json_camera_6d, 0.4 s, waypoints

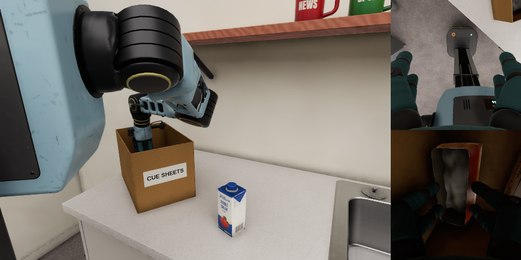R -207 91 944, -8 85 52, 44 50 -75, 41, tips 19 -29 131, 19 28 131, -19 28 131, -19 -27 131. L -414 -178 541, 4 96 29, 100 -6 7, 112, tips 19 66 131, 19 -66 131, -19 -66 131, -19 66 131. Camera 454, -4 -96 -29
{"right": {"position": [-0.207, 0.091, 0.944], "rotation": [0.895, -0.164, 0.414, 0.438, 0.495, -0.751], "gripper": 0.041, "thumb": [0.019, -0.029, 0.131], "index": [0.019, 0.028, 0.131], "middle": [-0.019, 0.028, 0.131], "ring": [-0.019, -0.027, 0.131]}, "left": {"position": [-0.414, -0.178, 0.541], "rotation": [-0.086, -0.283, 0.955, 0.996, -0.061, 0.072], "gripper": 0.112, "thumb": [0.019, 0.066, 0.131], "index": [0.019, -0.066, 0.131], "middle": [-0.019, -0.066, 0.131], "ring": [-0.019, 0.066, 0.131]}}

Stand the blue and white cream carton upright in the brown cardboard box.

{"right": {"position": [-0.205, -0.026, 0.891], "rotation": [0.895, -0.164, 0.415, 0.438, 0.495, -0.750], "gripper": 0.044, "thumb": [0.019, -0.030, 0.131], "index": [0.019, 0.031, 0.131], "middle": [-0.019, 0.030, 0.131], "ring": [-0.019, -0.030, 0.131]}, "left": {"position": [-0.414, -0.178, 0.540], "rotation": [-0.086, -0.285, 0.955, 0.996, -0.060, 0.071], "gripper": 0.112, "thumb": [0.019, 0.066, 0.131], "index": [0.019, -0.066, 0.131], "middle": [-0.019, -0.066, 0.131], "ring": [-0.019, 0.066, 0.131]}}
